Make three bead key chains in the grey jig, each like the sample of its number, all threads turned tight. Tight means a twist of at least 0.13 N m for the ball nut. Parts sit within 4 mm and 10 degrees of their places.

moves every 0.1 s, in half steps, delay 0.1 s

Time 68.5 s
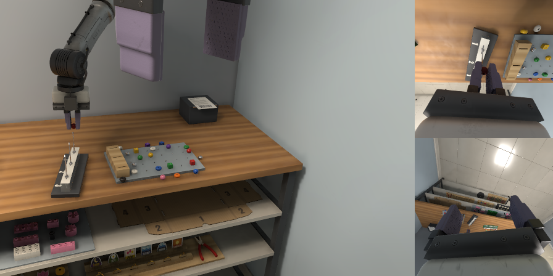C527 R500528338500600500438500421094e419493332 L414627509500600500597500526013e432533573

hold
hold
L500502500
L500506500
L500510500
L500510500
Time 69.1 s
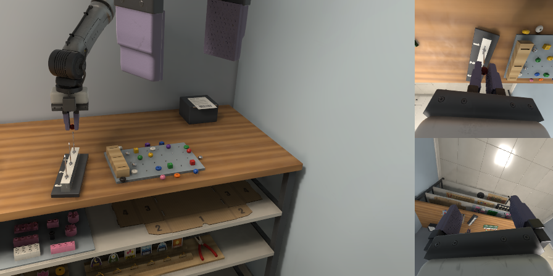C527 R500528338500600500438500421094e419493332 L414628509500600500597500526013e432534572

L500508500
L500508500
L500510500
L500510500
L500506500
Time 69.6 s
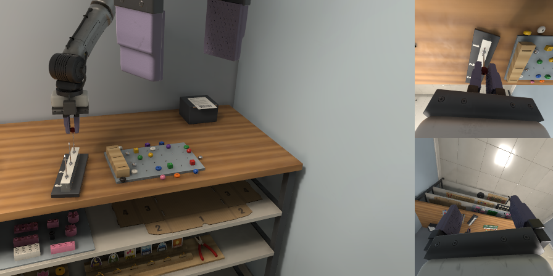C527 R500528338500600500438500421094e419493332 L414631509500600500597500526013e432535571

hold
hold
L500520500
L500540500
L500548500
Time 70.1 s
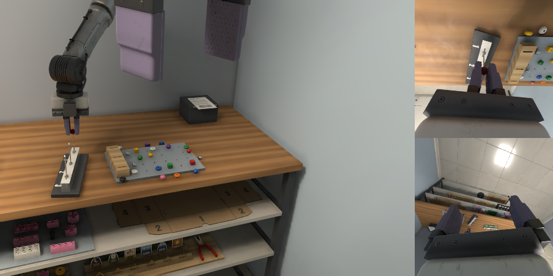C527 R500528338500600500438500421094e419493332 L414634509500600500597500526013e431537569

L500546500
L500544500
L500540500
L500524500
hold
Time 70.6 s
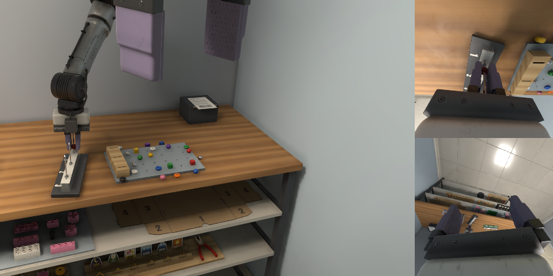C527 R500528338500600500438500421094e419493332 L414645509500600500597500526013e430541565

hold
L500500500
L500500500500500500515
hold
hold
hold
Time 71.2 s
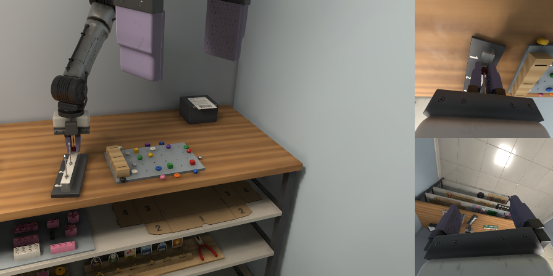C527 R500528338500600500438500421094e419493332 L414646509500600500597500526014e430541565

hold
hold
L500496500
L500468500e513488513
L502438500500502500500e518472529
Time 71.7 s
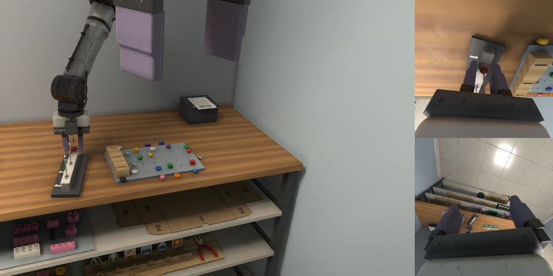C527 R500528338500600500438500421094e419493332 L414643509500600500597500526028e431540566

L511416507500506500500
L521416512500512502500
L542446521500524500500
L560486529500534500500
L571512533500538500500
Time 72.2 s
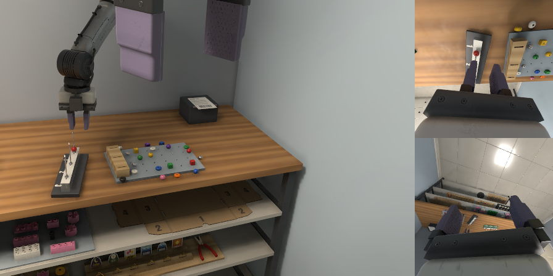C527 R500528338500600500438500421094e419493332 L422628513500600500600500510028e443531574

L571518535502538500500
L569520535500538500500
L569520535500538500500
L571520535500538500500
L569520533500538500500
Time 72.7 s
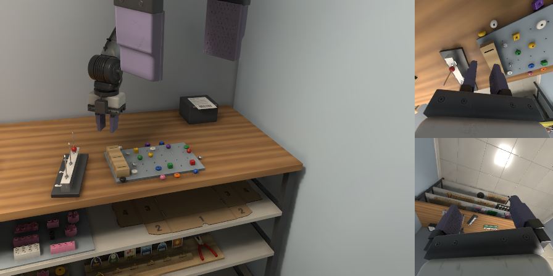C527 R500528338500600500438500421094e419493332 L440633522500600500597500476028e461527574

L569520535500538500500
L569520535500538500500
L569520535500538500500
L569520533500538500500
L565520531500536500500
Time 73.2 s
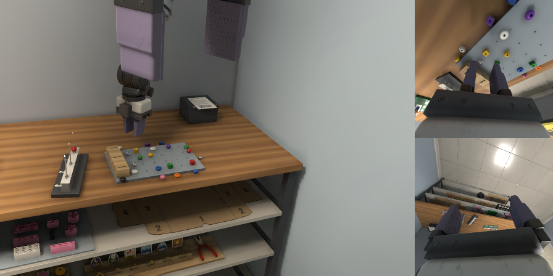C527 R500528338500600500438500421094e419493332 L458639531500600500583500445028e474523571

L558516528500532500500
L544512523500524500500
L531510516500518500500
L517506509
hold
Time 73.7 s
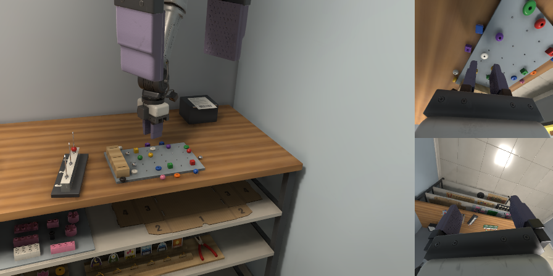C527 R500528338500600500438500421094e419493332 L469642536500600500570500429028e480522569

hold
hold
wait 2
L500514500500510500500
L500530498500518500500
L498542496500524500500
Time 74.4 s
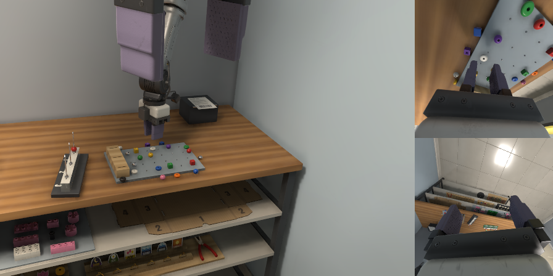C527 R500528338500600500438500421094e419493332 L469645536500600500566500425028e479524568

L498544500502524500500
L500542500500516500500
L500536500500506500500
L500522500
hold
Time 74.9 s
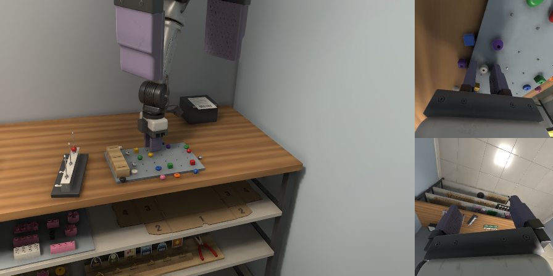C527 R500528338500600500438500421094e419493332 L468654535500600500557500418028e477531563

hold
hold
L500500500500500500472
hold
hold
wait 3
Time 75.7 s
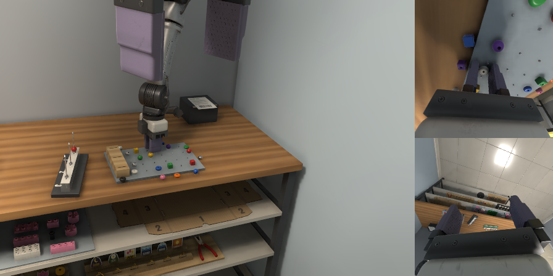C527 R500528338500600500438500421094e419493332 L469654536500600500557500418019e477532563

L498496500
L483478493
L463460483
L438454471
L419458460
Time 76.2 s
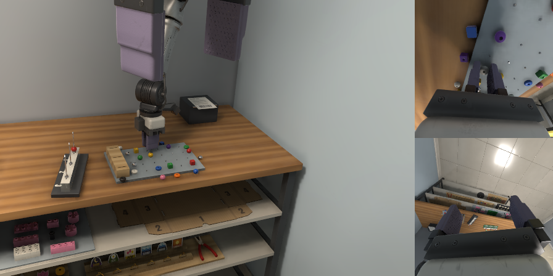C527 R500528338500600500438500421094e419493332 L464649533500600500557500418018e476529566

L408460455
L406460453
L406460455
L406460455
L406460455
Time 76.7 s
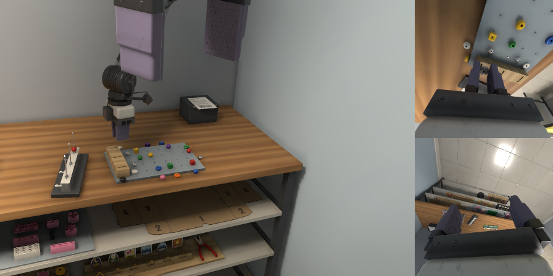C527 R500528338500600500438500421094e419493332 L440638522500600500557500418018e466531569

L408460455
L412462457
L421466460e457526491
L437478469
L458490479
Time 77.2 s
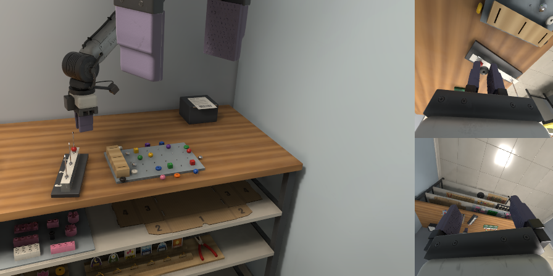C527 R500528338500600500438500421094e419493332 L418629511500600500557500418018e455537567

L479498492
hold
L500500500
L500500500
hold
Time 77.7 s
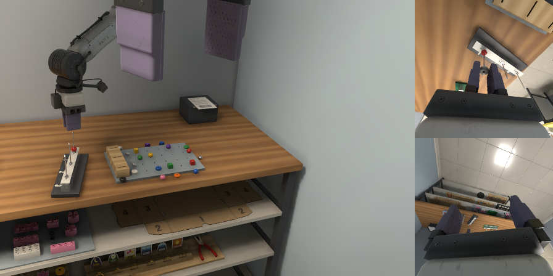C527 R500528338500600500438500421094e419493332 L414628509500600500557500418018e453538567

L500504500
L502508500
L500512500
L500510500
L500510500
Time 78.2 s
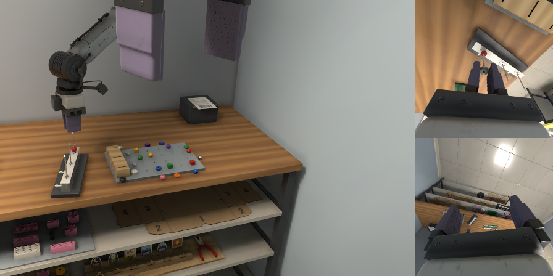C527 R500528338500600500438500421094e419493332 L414630509500600500557500418018e452539566

L500508500
L500508500
L500508500
hold
hold
